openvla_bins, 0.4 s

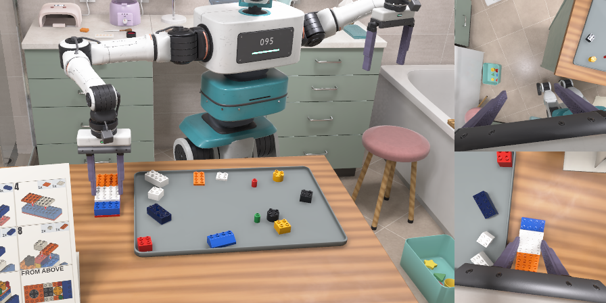R -315 99 1452, -5 88 46, -99 2 -16, 57. L 475 -268 1677, -5 88 48, -87 20 -45, 128. Base. Camera 838, 5 -88 -48

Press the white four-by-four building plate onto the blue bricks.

128 127 128 128 128 128 143 128 128 128 128 128 128 255 128 128 128
